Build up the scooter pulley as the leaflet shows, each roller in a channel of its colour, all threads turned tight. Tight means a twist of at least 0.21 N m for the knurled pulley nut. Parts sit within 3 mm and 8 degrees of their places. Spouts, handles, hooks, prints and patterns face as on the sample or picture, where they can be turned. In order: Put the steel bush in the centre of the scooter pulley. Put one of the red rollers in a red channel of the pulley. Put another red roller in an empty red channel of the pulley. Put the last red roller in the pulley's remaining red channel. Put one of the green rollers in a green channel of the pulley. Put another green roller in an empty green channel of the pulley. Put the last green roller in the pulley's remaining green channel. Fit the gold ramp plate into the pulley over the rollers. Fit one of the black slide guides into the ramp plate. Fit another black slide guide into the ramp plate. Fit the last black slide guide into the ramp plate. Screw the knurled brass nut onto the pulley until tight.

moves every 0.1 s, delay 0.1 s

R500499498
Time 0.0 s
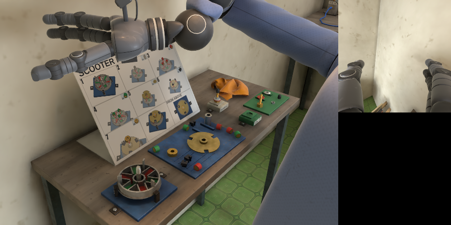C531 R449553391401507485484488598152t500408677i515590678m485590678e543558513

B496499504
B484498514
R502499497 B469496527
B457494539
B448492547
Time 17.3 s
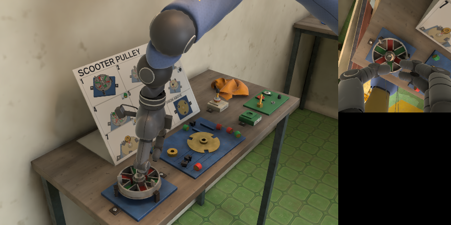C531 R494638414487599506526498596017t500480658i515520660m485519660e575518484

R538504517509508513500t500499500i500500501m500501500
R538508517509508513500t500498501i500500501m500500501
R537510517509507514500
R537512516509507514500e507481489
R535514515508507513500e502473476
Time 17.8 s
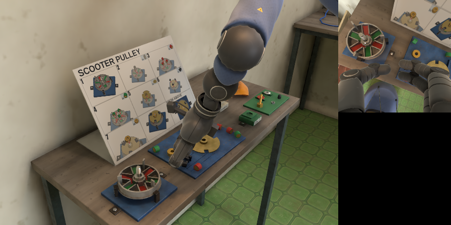C531 R514643424464590525542491591017t500480658i515519660m485519660e583510485

R532515513507506511500e494483475
R523514509505504508500
R513511506503503505500
R506507503
hold
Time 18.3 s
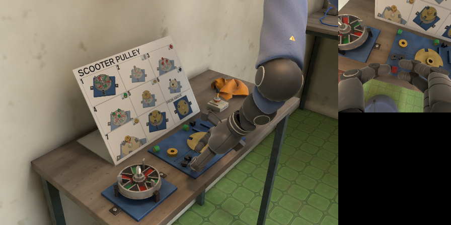C531 R525650429454582535549491587017t500480658i515519660m485519660e579507477

hold
hold
R499504499501500500500e496500495
R498509500e493498489
R498511499501500499500e491499488
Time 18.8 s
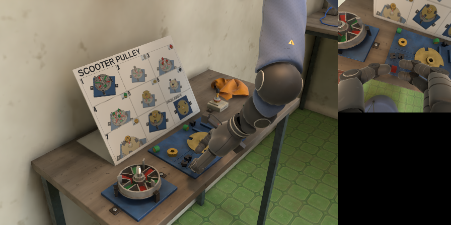C531 R524652430454582535549490586017t500480658i515519660m485519660e577506473

R500510499501500499500t500504500i500496500m500496500e492500490
R500507499t500505500i500495500m500495500e495502496
R500503499t500505500i500495500m500495500e498503501
R501501499t500504500i500495500m500495500
Rt500500501i500495500m500495500
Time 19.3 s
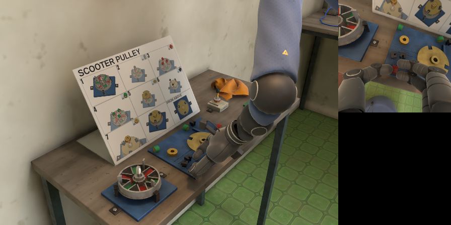C531 R524656430455582536549489586007t500484659i515513660m485515661e574505470

R500499498t500498500i500495500m500500499
Ri500495500m500500499
Rt500503498i500500499m500498499
Rt500504498i500500499m500497499
hold
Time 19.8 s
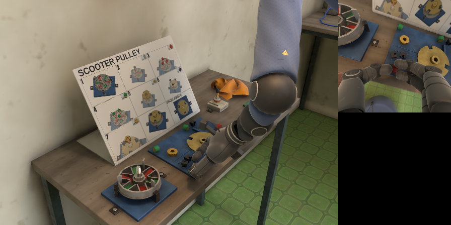C531 R524656430455582536549489586005t500484659i515509660m485514661e574506470

hold
R500496499m500496498
R500493499
R501488498t500503499
R501486498
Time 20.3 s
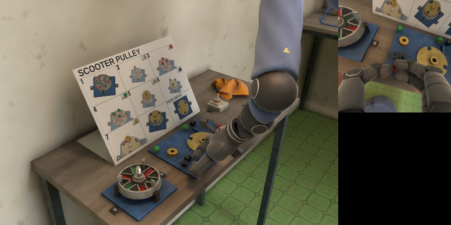C531 R524653430455582536549489586005t500484659i515509659m485514661e576504470

R500490499
hold
hold
hold
R496492497500499500500
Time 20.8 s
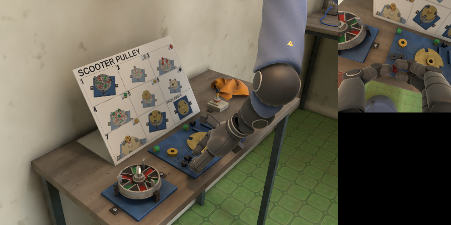C531 R524651430455582536549489586005t500484659i515509659m485514661e578502471

R490484494499497500500
R480478490497494499500e521496518
R469476486496491498500e522500523
R461476483495488498500e518506525
R458478482495487498500
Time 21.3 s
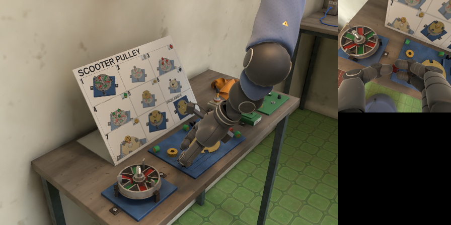C531 R511640424453585526537493593005t500484659i515509659m485514661e587501478

R455481481495487499500
R454485481495486500500
R454490480494486501500e497521519
R455497481494486501500e492524516
R461508484495488502500e487528514
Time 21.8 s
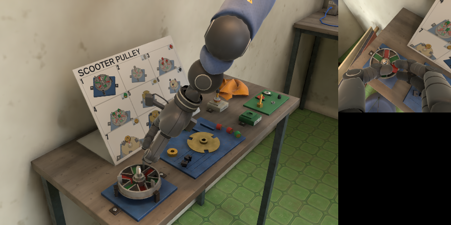C531 R486634414450587505513501599005t500484659i515509659m485514661e586509486

R470519487496490502500
R483521491
R494517496499498501500
R500509497
R501503498
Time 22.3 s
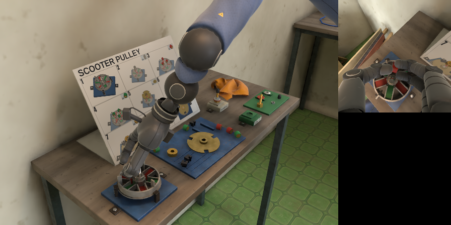C531 R477643411449586497504505600005t500484659i515509659m485514661e580519489

hold
hold
hold
hold
R499502498
R498505498
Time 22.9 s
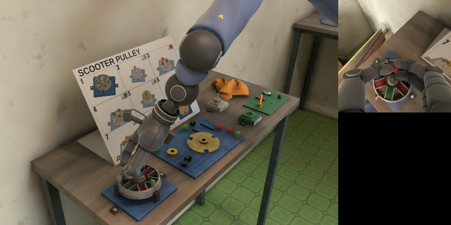C531 R477643411449586497504505600005t500484659i515509659m485514661e579519489

R498505499
R500503499
R501501500501500501500
R501500501502500500500
R500500500504500499500
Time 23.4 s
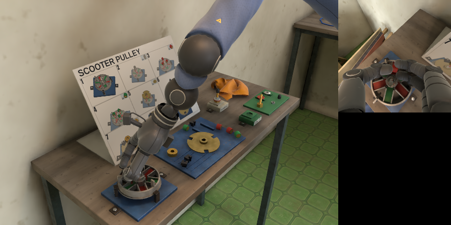C531 R476645411449586498504504600005t500484659i515509659m485514661e578520489

R500500498506500499500
R500502497506500499500
R500504496505500499500
R500503498
hold
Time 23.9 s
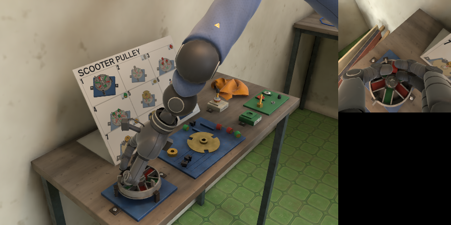C531 R476647411450587505503496600005t500484659i515509659m485514660e574518482

hold
hold
hold
hold
Rt500501499m500498499
Rt500501500m500499500
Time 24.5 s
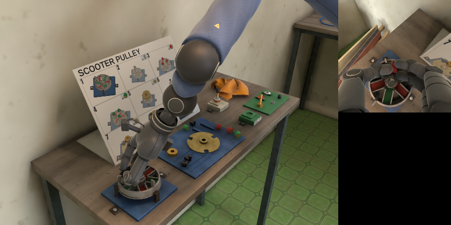C531 R476647411450587505503496600005t500484659i515509659m485514660e574518482

Rt500498500i500502500m500502500
Rt500497500i500503500m500503500
Rt500495500i500505500m500505500
Rt500497500
Rt500499500m500504501
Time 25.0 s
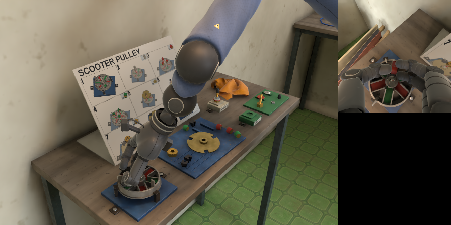C531 R476647411450587505503496600012t500480659i515513659m485517660e573518482

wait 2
Rm500502501
R500498499
Rm500502501
R500499498i500502500m500501500
Ri500503501m500498500
hold
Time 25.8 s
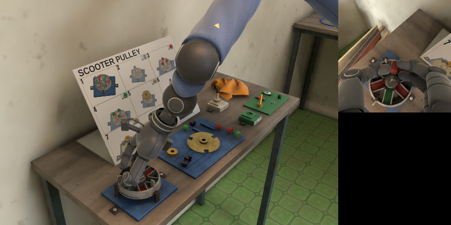C531 R476647411450587505503496600015t500480659i515516660m485520660e574517482

R500494499i500502500
R500486499m500498500
R505480504499503499500t500501500e512490504
R513479512495509498500t500501499e520490511
R519484518493513497500t500499499i500502500m500502499
